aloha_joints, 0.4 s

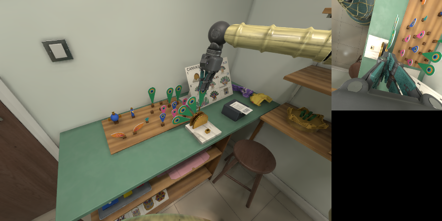R joints 123 44 69 98 -59 -88 -71, 728 -191 270, -9 12 -99, 86 50 -2, 2. Torso joints 497. Base. Head 0 39. Camera 136 -1 596, 78 0 -63, 0 -100 0
[2.145, 0.772, 1.199, 1.712, -1.025, -1.531, -1.236, 0.02, 0.497, 0.000, 0.000, 0.000, -0.002, 0.679]

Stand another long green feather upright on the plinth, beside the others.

[2.143, 0.772, 1.197, 1.713, -1.027, -1.528, -1.236, 0.00, 0.497, 0.000, 0.000, 0.000, -0.002, 0.679]
